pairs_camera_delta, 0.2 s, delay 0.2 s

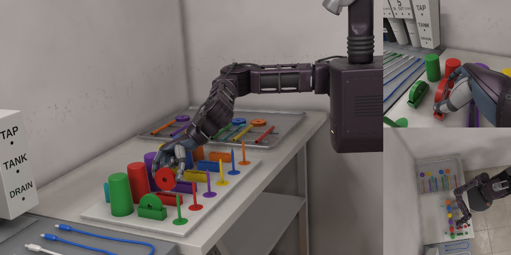R -64 119 1246, -22 93 -29, -88 -6 48, 36, tips 13 5 105, 13 70 105, 5 38 53, -8 36 47, -18 35 43. Base. Camera 555, -9 -95 -29

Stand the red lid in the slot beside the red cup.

position x=+2 y=+8 z=+3 rotation rx=+0.5 ry=+1.5 rz=+0.1 grip=-15 thumb thumb_x=+1 thumb_y=+13 thumb_z=+0 index index_x=+1 index_y=-13 index_z=-1 middle middle_x=+0 middle_y=+0 middle_z=+0 ring ring_x=+0 ring_y=-1 ring_z=+0 little little_x=+0 little_y=+0 little_z=+0 | base forward=+0 left=+0 turn_left=+0.0
